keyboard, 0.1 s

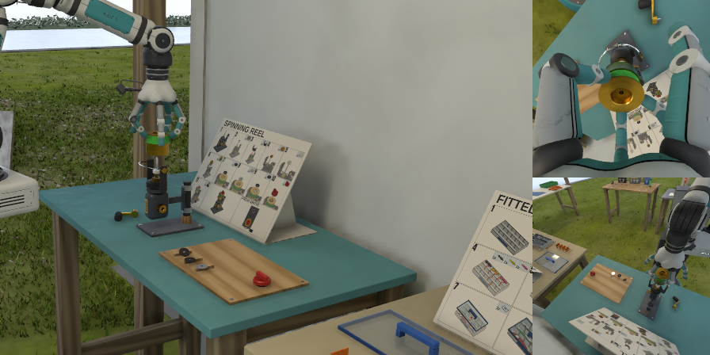R -277 390 1847, 0 100 0, 84 0 55, 59, tips 0 -36 139, 89 -29 145, 22 31 142, -22 31 142, -89 -29 146. Camera 655, 1 26 97, 100 -4 0

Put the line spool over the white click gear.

> a1 f5 w1 x15
